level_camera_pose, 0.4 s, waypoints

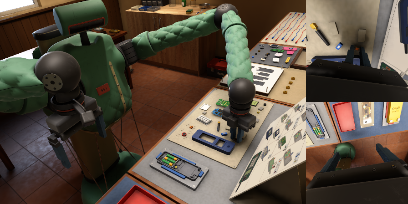R -214 400 435, 0 100 0, -57 0 -82, 110. L 255 641 682, 0 100 0, 60 0 -80, 17. Camera 659, -6 54 84, 99 11 0
R446600359500600500443500418110 L564660421500600500560500420017

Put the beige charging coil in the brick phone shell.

L564659420500600500560500420013
